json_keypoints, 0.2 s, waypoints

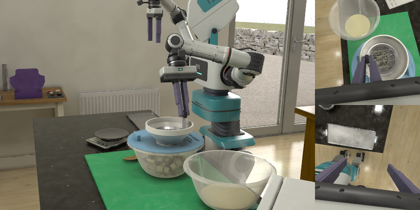R 300 -250 435, 0 0 -100, 0 -100 0, 128. L 449 543 240, 0 43 -90, 100 0 1, 11. Base. Camera 961 1747 590, -32 -92 -24, -95 32 1
{"right": {"points": [300.1, -249.7, 555.0, 300.2, -175.6, 435.1, 300.1, -323.6, 435.0]}, "left": {"points": [448.4, 491.8, 348.1, 464.3, 543.3, 239.8, 433.5, 543.3, 239.6]}, "base": [0.0, 0.0, 0.000]}

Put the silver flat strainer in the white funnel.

{"right": {"points": [300.1, -249.9, 555.0, 300.1, -175.8, 435.1, 300.1, -323.8, 434.9]}, "left": {"points": [448.4, 491.9, 344.5, 458.9, 543.4, 236.1, 438.9, 543.4, 236.0]}, "base": [0.0, -0.1, 0.000]}
